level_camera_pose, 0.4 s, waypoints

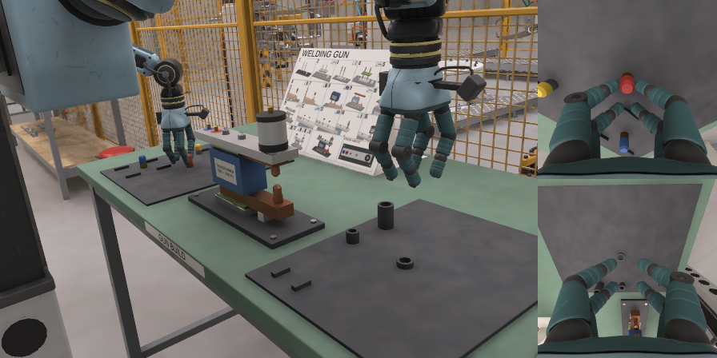R 171 215 605, 0 100 0, -82 0 -57, 26, tips 19 -21 131, 19 21 131, -19 21 131, -19 -21 131. L -263 352 1233, 0 100 0, -17 0 -99, 17, tips 19 16 131, 19 -17 131, -19 -12 131, -19 12 131. Base. Camera 381, -3 33 94, 100 9 0
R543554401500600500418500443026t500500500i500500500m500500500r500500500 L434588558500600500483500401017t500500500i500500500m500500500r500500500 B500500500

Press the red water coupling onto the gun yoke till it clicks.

R543554401499600501418500442026i500501500m500501501 L434588558500600500483500401000t500488496i500517494m500512494r500489495
